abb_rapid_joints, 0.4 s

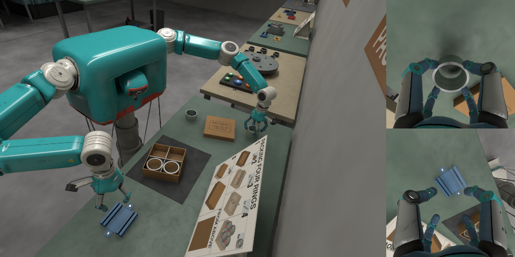R joints 47 81 -46 120 87 -88 -62, 383 -366 156, 1 1 -100, -35 94 1, 70, tips 0 -42 123, 41 0 123, 0 42 123, -41 0 123. L joints 75 51 -90 57 -80 69 -45, 575 380 54, 0 0 -100, 43 -90 0, 62, tips 0 38 123, 38 0 123, 0 -37 123, -38 0 123. Torso joints 485. Base. Camera 751 -544 766, -39 65 -65, 81 58 9
T_ROB_R: MoveAbsJ [46.9,80.6,-45.9,119.6,87.1,-88.0,-61.8], vmax, fine, tool0;
T_ROB_R: g_MoveTo 69.7;
T_ROB_R: Set_thumb [0.0,-41.6,123.0];
T_ROB_R: Set_index [41.1,0.0,123.1];
T_ROB_R: Set_middle [0.0,41.5,122.9];
T_ROB_R: Set_ring [-41.3,0.0,123.2];
T_ROB_L: MoveAbsJ [74.9,50.9,-90.3,57.2,-79.6,68.6,-45.1], vmax, fine, tool0;
T_ROB_L: g_MoveTo 61.7;
T_ROB_L: Set_thumb [0.0,37.8,122.8];
T_ROB_L: Set_index [37.5,0.0,122.8];
T_ROB_L: Set_middle [0.0,-37.3,122.9];
T_ROB_L: Set_ring [-37.6,0.0,122.8];
Set_torso [485.2];
Set_base [0.0,0.0,0.0];

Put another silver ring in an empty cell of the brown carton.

T_ROB_R: MoveAbsJ [47.1,80.8,-46.3,119.6,87.2,-87.7,-61.9], vmax, fine, tool0;
T_ROB_R: Set_thumb [0.0,-41.8,123.0];
T_ROB_R: Set_index [41.2,0.0,123.2];
T_ROB_R: Set_middle [0.0,41.3,123.0];
T_ROB_R: Set_ring [-41.4,0.0,123.2];
T_ROB_L: MoveAbsJ [82.3,56.4,-91.4,73.1,-79.6,72.3,-28.8], vmax, fine, tool0;
T_ROB_L: g_MoveTo 46.4;
T_ROB_L: Set_thumb [0.0,22.0,118.6];
T_ROB_L: Set_index [15.5,0.0,116.9];
T_ROB_L: Set_middle [0.0,-14.8,115.9];
T_ROB_L: Set_ring [-15.6,0.0,116.8];
